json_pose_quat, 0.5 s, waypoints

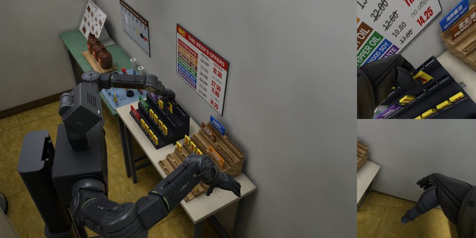R 528 -226 406, 0 0 -100, 100 0 0, 81, tips 13 -10 103, 18 89 104, 3 90 105, -11 90 102, -24 88 86. L 460 486 229, 2 0 -100, -93 -36 -1, 0, tips 12 -30 104, 13 -47 105, 5 -37 58, -8 -35 52, -18 -33 47. Base. Camera 251 -849 1344, 14 73 -67, 98 -19 0
{"right": {"position": [0.528, -0.226, 0.406], "rotation": [0.001, -0.707, -0.707, 0.000], "gripper": 0.081, "thumb": [0.013, -0.010, 0.103], "index": [0.018, 0.089, 0.104], "middle": [0.003, 0.090, 0.105], "ring": [-0.011, 0.090, 0.102], "little": [-0.024, 0.088, 0.086]}, "left": {"position": [0.460, 0.486, 0.229], "rotation": [0.005, -0.825, 0.565, -0.006], "gripper": 0.000, "thumb": [0.012, -0.030, 0.104], "index": [0.013, -0.047, 0.105], "middle": [0.005, -0.037, 0.058], "ring": [-0.008, -0.035, 0.052], "little": [-0.018, -0.033, 0.047]}, "base": [0.000, 0.000, 0.000]}

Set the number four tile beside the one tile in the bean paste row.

{"left": {"position": [0.444, 0.557, 0.183], "rotation": [0.007, -0.826, 0.563, -0.005], "thumb": [0.013, -0.034, 0.103], "index": [0.014, -0.043, 0.104], "middle": [0.005, -0.037, 0.059], "little": [-0.018, -0.033, 0.048]}}
